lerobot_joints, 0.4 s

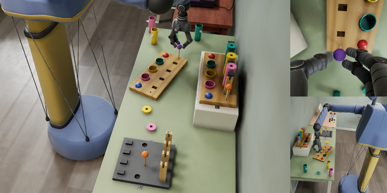R joints 86 8 -109 95 -70 -7 11, 674 130 142, 2 1 -100, -97 25 -1, 23, tips 0 -23 176, 15 25 178, -15 19 176. Torso joints 873. Base. Camera 946 -1529 1353, -20 68 -70, 96 29 1
{"j1.pos": 85.8, "j2.pos": 7.5, "j3.pos": -109.0, "j4.pos": 94.9, "j5.pos": -70.1, "j6.pos": -7.0, "j7.pos": 11.5, "grip.pos": 15, "thumb_x.pos": 0.0, "thumb_y.pos": -23.4, "thumb_z.pos": 175.7, "index_x.pos": 15.2, "index_y.pos": 24.8, "index_z.pos": 177.9, "middle_x.pos": -15.2, "middle_y.pos": 18.7, "middle_z.pos": 175.9, "t1.pos": 873.5, "forward.pos": 0.0, "left.pos": 0.0, "turn_left.pos": 0.0}

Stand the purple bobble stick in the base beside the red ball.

{"j1.pos": 90.5, "j2.pos": 4.5, "j3.pos": -113.0, "j4.pos": 101.8, "j5.pos": -71.4, "j6.pos": -16.2, "j7.pos": 21.0, "grip.pos": 16, "thumb_x.pos": 0.0, "thumb_y.pos": -24.8, "thumb_z.pos": 176.2, "index_x.pos": 15.2, "index_y.pos": 23.7, "index_z.pos": 177.8, "middle_x.pos": -15.2, "middle_y.pos": 22.8, "middle_z.pos": 177.4, "t1.pos": 871.1, "forward.pos": 0.0, "left.pos": 0.0, "turn_left.pos": 0.0}
